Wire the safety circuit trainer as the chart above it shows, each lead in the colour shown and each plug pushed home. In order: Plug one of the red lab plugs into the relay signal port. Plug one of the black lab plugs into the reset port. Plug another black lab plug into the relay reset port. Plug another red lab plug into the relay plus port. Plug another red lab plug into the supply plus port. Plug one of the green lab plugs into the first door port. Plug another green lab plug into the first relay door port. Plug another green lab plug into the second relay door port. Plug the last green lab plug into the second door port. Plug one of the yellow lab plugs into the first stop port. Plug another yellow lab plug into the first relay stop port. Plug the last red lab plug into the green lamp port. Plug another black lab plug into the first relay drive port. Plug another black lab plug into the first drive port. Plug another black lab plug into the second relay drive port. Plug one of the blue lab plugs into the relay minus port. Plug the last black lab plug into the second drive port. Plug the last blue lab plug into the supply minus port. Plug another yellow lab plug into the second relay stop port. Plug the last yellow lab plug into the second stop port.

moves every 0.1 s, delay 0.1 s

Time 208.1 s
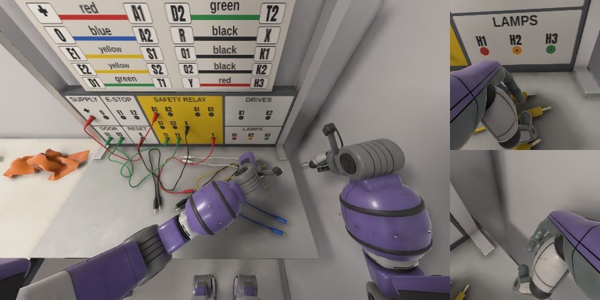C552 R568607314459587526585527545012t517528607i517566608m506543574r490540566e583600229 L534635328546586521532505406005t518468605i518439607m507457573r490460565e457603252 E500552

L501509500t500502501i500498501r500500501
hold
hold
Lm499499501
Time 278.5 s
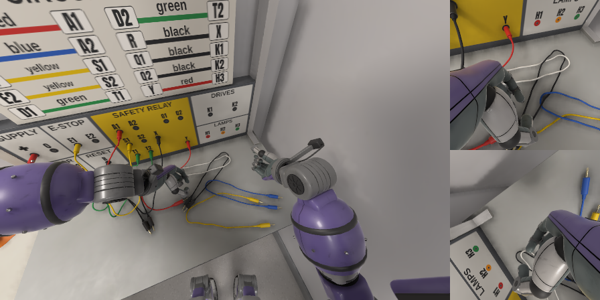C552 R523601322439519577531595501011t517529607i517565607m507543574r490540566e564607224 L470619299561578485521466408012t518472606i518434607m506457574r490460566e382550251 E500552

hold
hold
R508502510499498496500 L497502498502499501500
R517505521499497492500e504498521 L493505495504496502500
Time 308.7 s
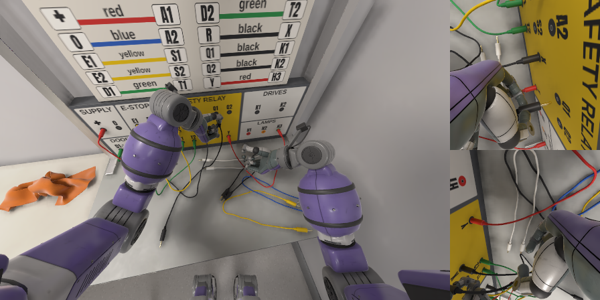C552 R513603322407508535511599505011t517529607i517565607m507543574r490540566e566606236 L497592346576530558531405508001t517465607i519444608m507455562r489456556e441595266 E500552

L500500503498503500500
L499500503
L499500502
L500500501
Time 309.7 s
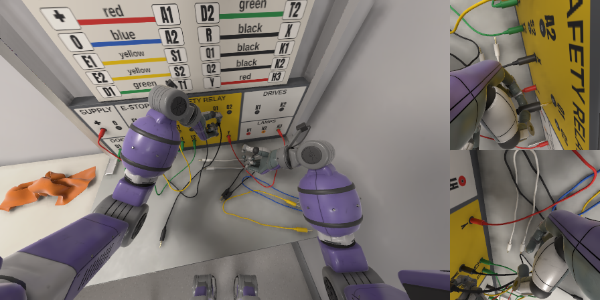C552 R513603322407508535511599505011t517529607i517565607m507543574r490540566e566606236 L497592347578531554531405510001t517465607i519444608m507455562r489456556e441594268 E500552

L499501502
L499500504
L499499504
L499500504
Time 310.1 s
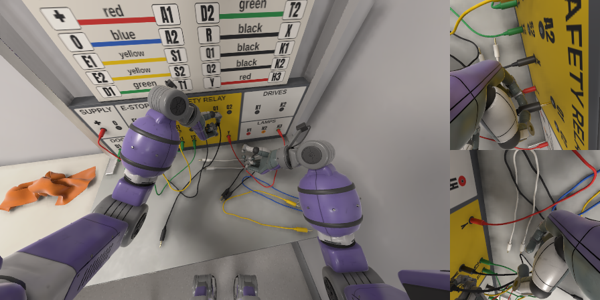C552 R513603322407508535511599505011t517529607i517565607m507543574r490540566e567606236 L496592348578531554531405510001t517465607i519444608m507455562r489456556e441593269 E500552

L499500504
hold
hold
L500500501t502487493i502512493
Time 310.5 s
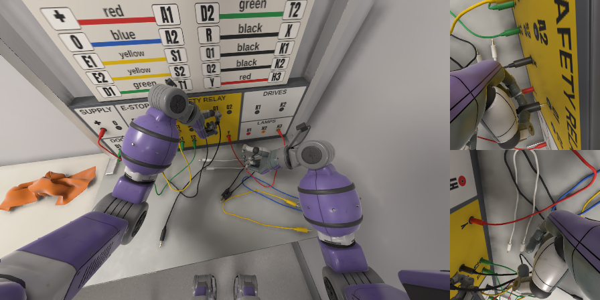C552 R513603322407508535511599505011t517529607i517565607m507543574r490540566e566606236 L496592350578531554531405510001t517465607i519444608m507455562r489456556e441593269 E500552

L500499502t503485491i503514491
L499497502501499500500t503483490i503516490
L499497502t504481488i504518488
L499498503t504479487i505519486
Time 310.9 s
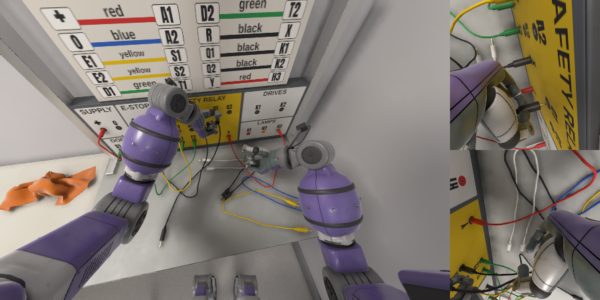C552 R513603322407508535511599505011t517529607i517565607m507543574r490540566e566606236 L496591350578531555531405509001t517465606i519444608m507455562r489456556e441593269 E500552

L499499505
L498499506
L498500506
L498500506
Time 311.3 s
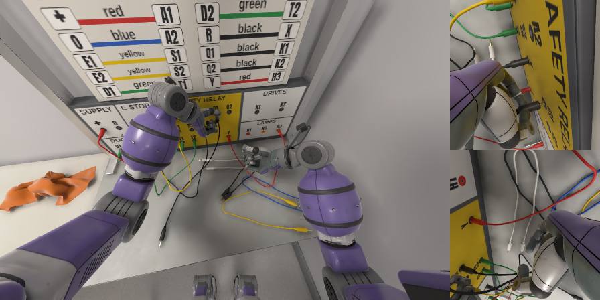C552 R513603322407508535511599505011t517529607i517565607m507543574r490540566e566606236 L495591351578531555531405509000t517465606i519444608m507455562r489456556e441592270 E500552

L498499507
L498499508
L498499509
L498500510
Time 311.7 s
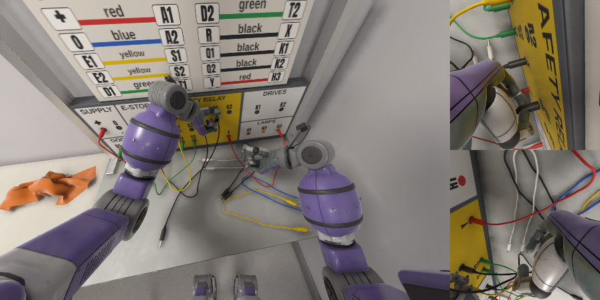C552 R513603322407508535511599505011t517529607i517565607m507543574r490540566e566606237 L495591353578531555531405509000t517465606i519444608m507455562r489456556e441592271 E500552

hold
L498500507
hold
hold
R500500501 L500500502t503486493i503514492
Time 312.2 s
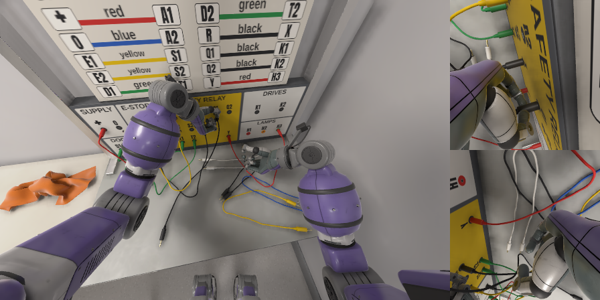C552 R513603322407508535511599505011t517529607i517565607m507543574r490540566e566606237 L495591354578531555531405509000t516465606i518444608m507455562r489456556e441592272 E500552

R499499499500499500500 L501500498500500500500t501497499i501504499
R493493494502495498500 L501498494t500501500i500499500
R485486487504491495500 L501497490500500500500t500501500
R478480481506486493500 L501495484t499502500i499498499
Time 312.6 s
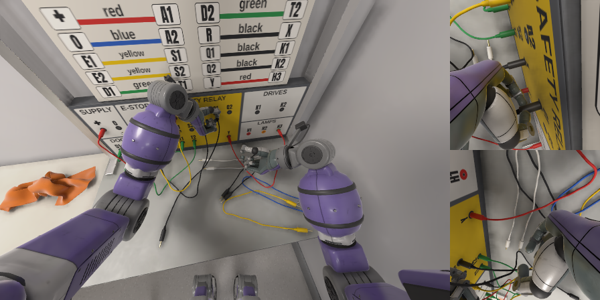C552 R511601320405510531513599508011t517529607i517565607m507543574r490540566e567605236 L495591351578531555531405509002t517466606i518442609m507455562r489456556e441592270 E500552

R473477476508482492500 L501493479t500503501i500498499
R471479473511477491500 L500492476500501500500t500506500i499492499m500501503r500501502
R472486472513473491500 L499492475500503499500t500505501i499493500m500501507r501503506e492505490
R476496474515471493500 L498492476501504498500t501502500m500502507r501503506
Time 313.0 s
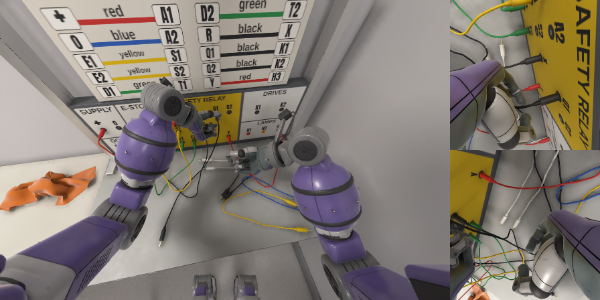C552 R498592306402521500520593530011t517529607i517565607m507543574r490540566e568603245 L495587341579530554530405508011t516472607i517435608m507456566r490458558e439595266 E500552

R480504476516470494500 L498491477502506498500i500499500m500500506r500502506
R484513478515470495500 L498491479502507497500m500500505r500501504
R486518479516469495500 L496492480502508497500r500500503
R488522481516470496500 L495493482501508497500r500500502
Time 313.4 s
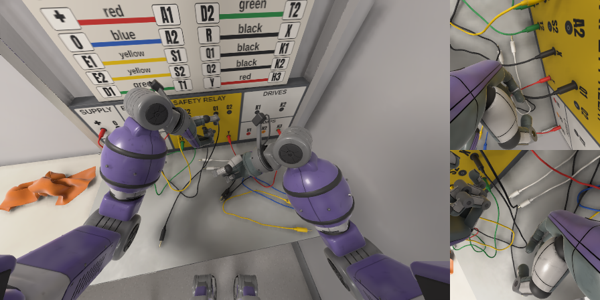C552 R491598295413534464508581558011t517529607i517565607m507543574r490540566e572601248 L494583331584525547527404503011t517472607i517434608m507457573r490460565e436597261 E500552

R489523482516471498500 L494493484501508496500
R489524483516471499500 L493493485501507496500
R489525484516471500500 L492494486501507496500
R487526485517470501500 L491495487501507497500m500500501
